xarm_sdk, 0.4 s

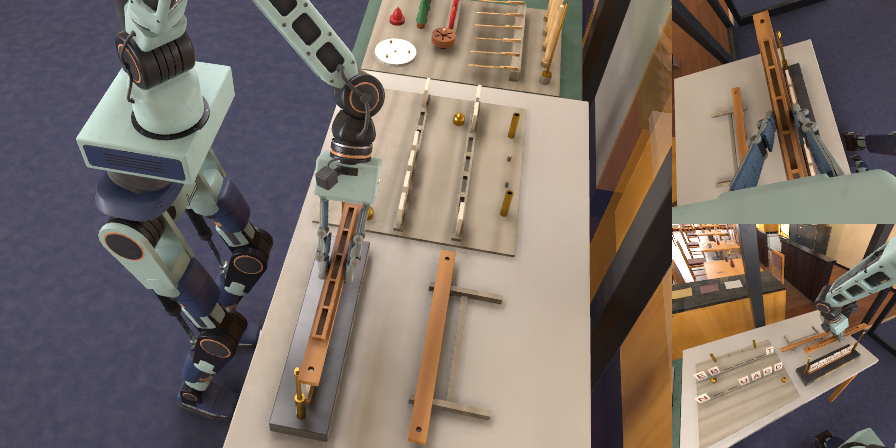R 423 -283 219, 0 -53 -85, -100 -2 0, 29. Base. Camera 565 -934 1145, -14 62 -77, 98 22 0
arm.set_servo_cartesian([422.6, -283.2, 218.5, 179.7, -32.1, -89.0])
arm.set_gripper_position(180)
base.move(0.0, 0.0, 0.0)

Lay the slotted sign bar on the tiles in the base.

arm.set_servo_cartesian([398.5, -275.4, 208.7, 179.9, -31.7, -88.6])
arm.set_gripper_position(0)
